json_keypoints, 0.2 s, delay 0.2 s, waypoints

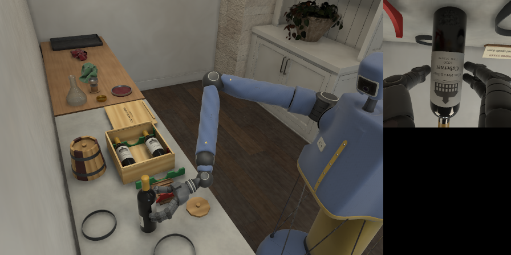R 929 83 122, 91 33 -24, -34 94 0, 75, tips 0 -49 176, 15 48 178, -15 49 178. Base. Camera 887 858 1101, -12 -80 -59, -99 11 5
{"arm": {"points": [819.7, 43.3, 150.8, 945.3, 38.1, 121.6, 913.1, 127.6, 121.7], "thumb": [0.0, -49.4, 176.2], "index": [15.2, 47.8, 178.0], "middle": [-15.2, 48.7, 178.1]}, "base": [0.0, 0.0, 0.000]}

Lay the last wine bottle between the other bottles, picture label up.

{"arm": {"points": [822.0, 44.1, 151.1, 944.4, 48.7, 121.8, 917.8, 120.5, 121.9], "thumb": [0.0, -49.2, 177.2], "index": [15.2, 43.8, 178.0], "middle": [-15.2, 37.8, 178.1]}, "base": [0.3, 0.0, 0.000]}
